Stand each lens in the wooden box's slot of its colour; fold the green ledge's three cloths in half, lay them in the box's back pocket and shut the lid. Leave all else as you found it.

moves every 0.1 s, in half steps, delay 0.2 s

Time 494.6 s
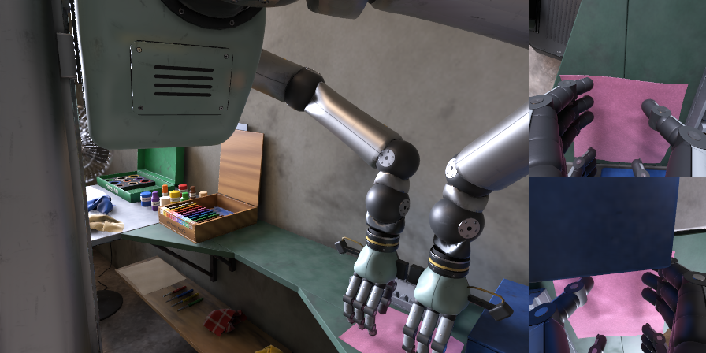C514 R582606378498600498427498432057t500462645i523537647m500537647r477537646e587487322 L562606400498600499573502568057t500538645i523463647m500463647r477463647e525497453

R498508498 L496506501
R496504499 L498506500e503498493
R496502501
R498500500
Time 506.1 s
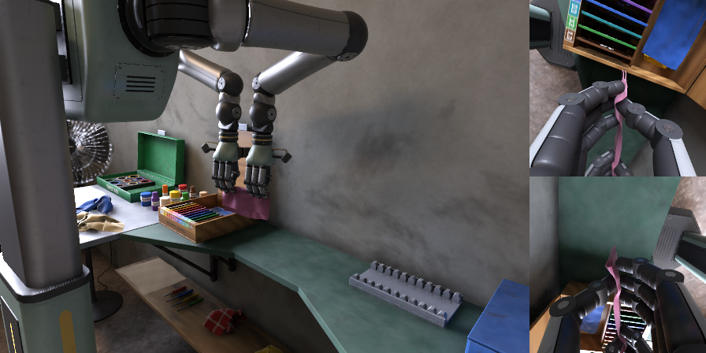C514 R501573494500600498452498412000t500492642i523507645m500508646r477505645e544470445 L475572509500600500548500588000t500507644i523499645m500490648r477498645e423471550

R455498518500510500500 L462496524502510500500
R455498518500510500500 L463498526500510500500
R457498517500510502500e473502534 L461500527500510500500
R455498518500510502500e469492537 L461500527500508500500
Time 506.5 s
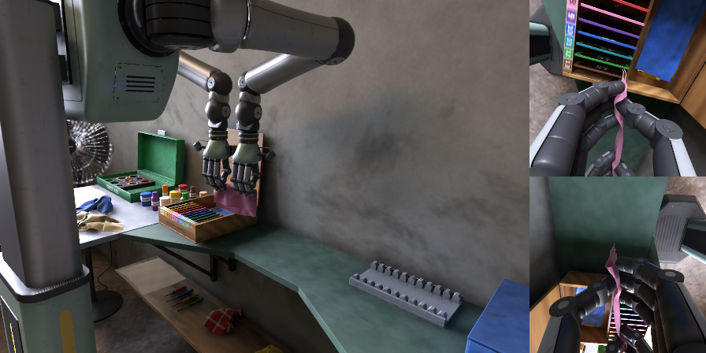C514 R492572498500600500444500417000t500492642i523507645m500508646r477505645e539471453 L467572515500600500556500583000t500507644i523499645m500490648r477498645e415469555

R455498518502510500500e466482540 L462498524500508502500
R455500518502508500500e465488538 L460500525500510502500
R457500517500508500500e466502534 L461500527500510500500
R459500517500508500500 L463500526500508500500
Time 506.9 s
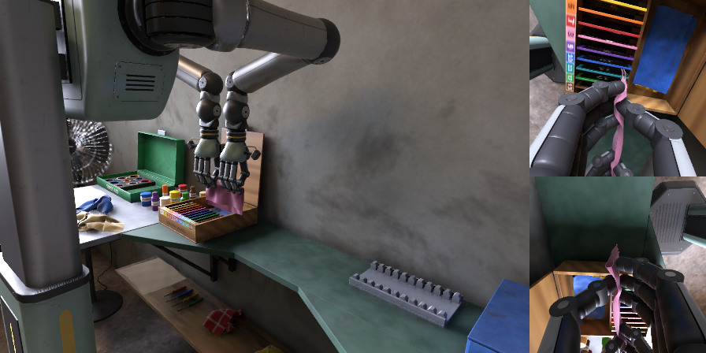C514 R482572503500600500438500421000t500492642i523507645m500508646r477505645e533470460 L459572521500600500561500579000t500507644i523499645m500490648r477499645e405468558

R459502519500508500500 L465500526500508500500
R459504519500506500500 L465502526500506500500e457492509
R459504521500506502500 L462504524500504500500
R459504521 L462506524502504500500
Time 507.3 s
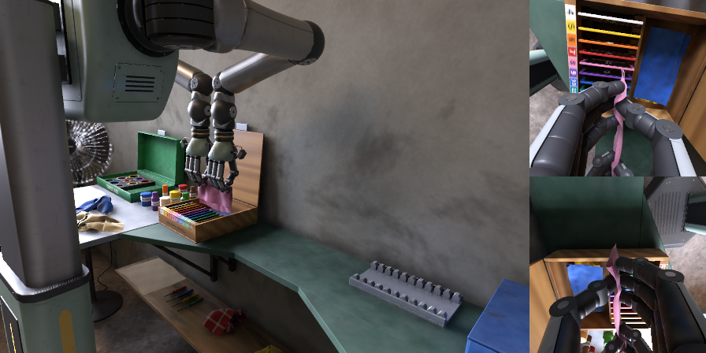C514 R473573507500600500434500425000t500492642i523507645m500508646r477505645e525471467 L450572527500600500567500575000t500507644i523499645m500490648r477499645e395467561

R461506520500504500500 L464508524500504500500
R467504517500504500500 L472504522500504500500
R472504514 L475502518
R481502508502502500500 L482502512
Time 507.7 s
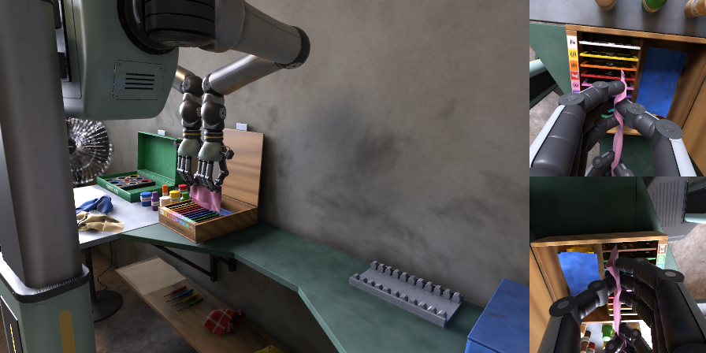C514 R464574513500600500431500428000t500492642i523507645m500508646r477505645e517473473 L442574533500600500569500572000t500507644i523499645m500490648r477499645e385467562

R489500504 L489502506500502500500
hold
hold
hold
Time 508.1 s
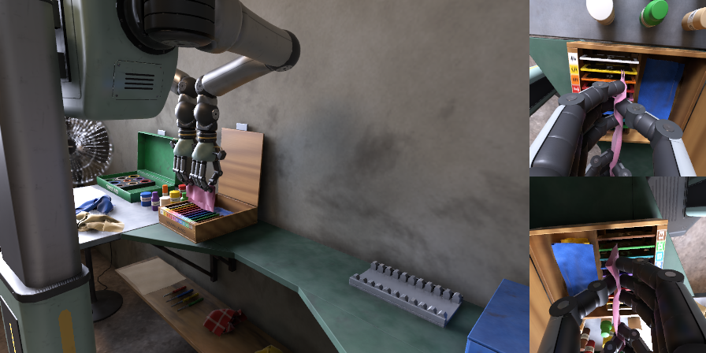C514 R459575516500600500430500429000t500492642i523507645m500508646r477505645e513474476 L438575537500600500570500571000t500507644i523499645m500490648r477499645e380467562

hold
hold
R501500496 L501498496
hold
R501498496
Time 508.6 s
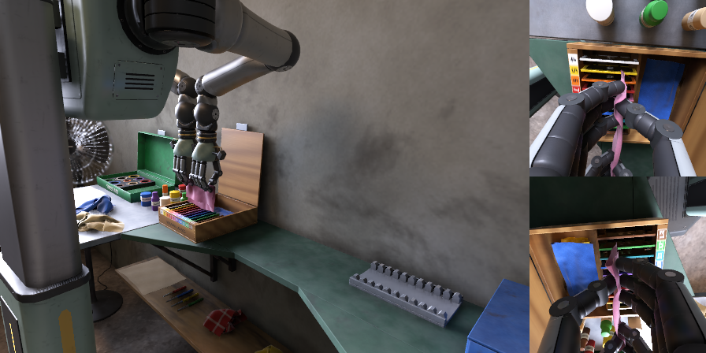C514 R459575516500600500430500429000t500492642i523507645m500508646r477505645e513474476 L438575537500600500570500571000t500507644i523499645m500490648r477499645e380467562

hold
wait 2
R499502496 L499502496
R499508496 L499506496
R502514498500502500500 L500514498
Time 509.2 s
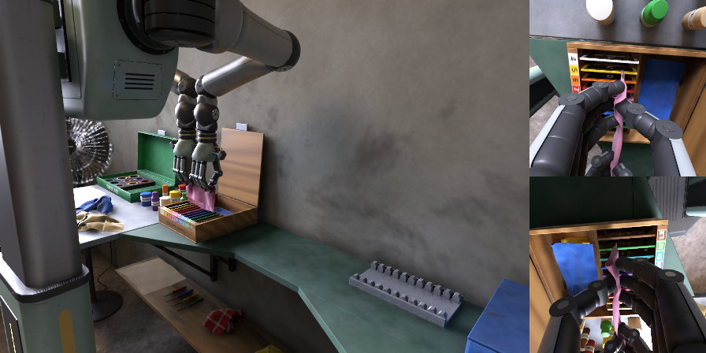C514 R460575516500600500430500429000t500492642i523507645m500508646r477505645e513474476 L438575537500600500570500571000t500507644i523499645m500490648r477499645e380467562

R502520500 L502518498502500502500
R502524502 L504522499
R505526503 L507526503
R507524505500500500500 L508526507
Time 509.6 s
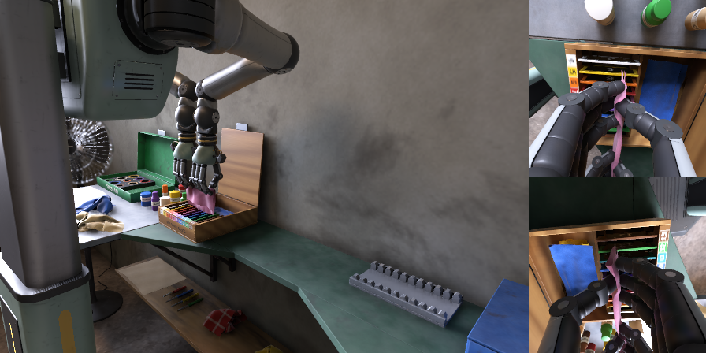C514 R460578516500600500429500429000t500492642i523507645m500508646r477505645e512476476 L438578537500600500570500571000t500507644i523499645m500490648r477499645e381469562

R509524506 L509524506
R512522510 L512520508502500498500
R515520511502500500500 L515518511
R515518511503500497500 L515518513502500498500
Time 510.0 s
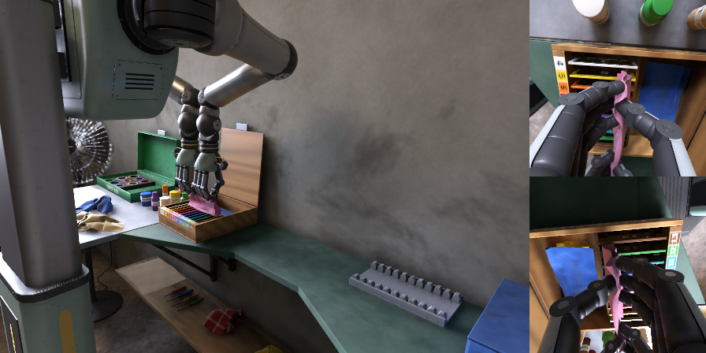C514 R461584517500600500429500429000t500492642i523507645m500508646r477505645e511479476 L440584538499600500570500571000t500507644i523499645m500490648r477499645e384472562

R515516511 L515516513503500497500
R515516513 L515516513503500497500
R517516515503500497500 L517516513503500497500
R517516513 L517516513
